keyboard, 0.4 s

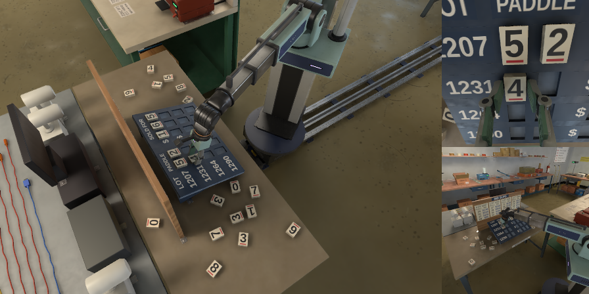R -109 1004 578, -26 95 -16, -53 0 85, 39. Base. Camera 1100, 0 85 53, 100 0 0

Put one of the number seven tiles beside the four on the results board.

> d21 r27 s50 i1 l2 z7
